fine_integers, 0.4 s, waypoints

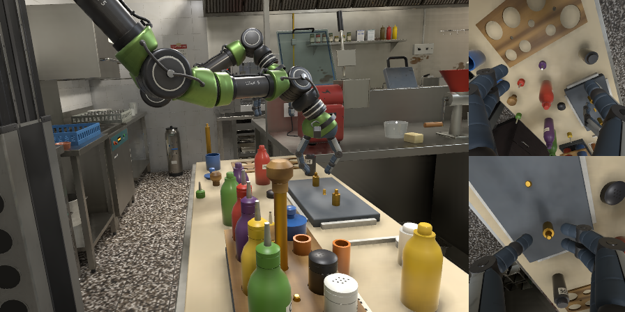R 671 -27 987, -3 4 -100, -95 32 4, 38, tips 0 -28 145, 12 27 146, -12 27 146. L 608 209 1121, 0 0 -100, 82 -57 0, 102, tips 0 60 146, 12 -59 147, -12 -59 147. Base. Camera 366 -873 1238, 9 97 -23, 99 -11 -5
67096,-2738,98651,18277,-25514,-790,3755,0,-2807,14549,1152,2652,14622,-1151,2664,14637,60757,20903,112103,27866,14497,19,10162,0,6018,14560,1152,-5854,14670,-1152,-5854,14669,0,0,0

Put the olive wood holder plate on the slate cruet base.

65091,-9691,103846,16917,-26416,-359,3946,0,-2887,14544,1152,2784,14605,-1151,2763,14632,60101,25422,107411,28272,13656,-40,6728,0,4188,14166,1151,-3999,14171,-1151,-4000,14171,4,-11,-3
